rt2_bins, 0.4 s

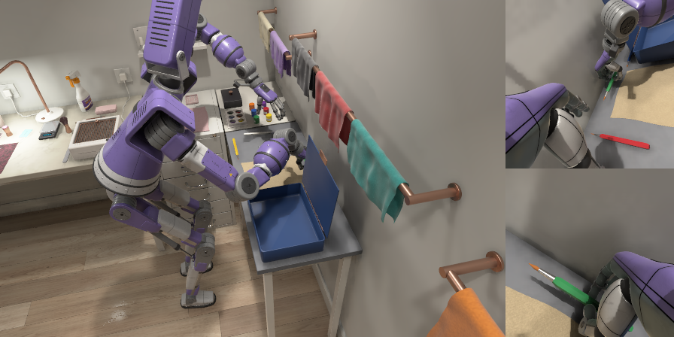R 588 -34 747, 0 0 -100, 100 -2 0, 2, tips 18 34 106, 19 58 108, 6 44 65, -10 42 58. L 471 216 882, 6 -6 -100, -71 70 -9, 96, tips 15 12 123, 21 -106 124, 4 -106 125, -13 -107 122. Base. Camera 232 -1137 1757, 8 75 -65, 99 -16 -6

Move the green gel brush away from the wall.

0 122 130 141 128 128 128 255 128 128 128 128 128 128 128 128 128 128 128 128 128 128 128 128 128 128 0 128 128 128 128 128 128 128 128 128 128 128 128 128 128 128
